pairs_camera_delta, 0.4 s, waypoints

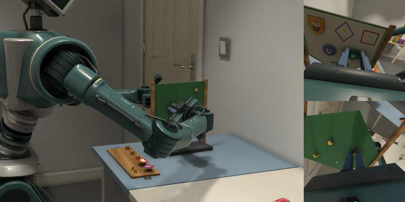R 77 26 1632, -44 -18 88, -69 69 -20, 10. L 64 15 1657, 43 19 -88, -90 8 -43, 32. Base. Camera 522, 1 -98 -20

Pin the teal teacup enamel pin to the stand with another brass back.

R: position x=-1 y=+0 z=+1 grip=+11 | L: position x=+0 y=+0 z=-1 rotation rx=-0.1 ry=-0.4 rz=-0.1 grip=+12 | base forward=+0 left=+0 turn_left=+0.0
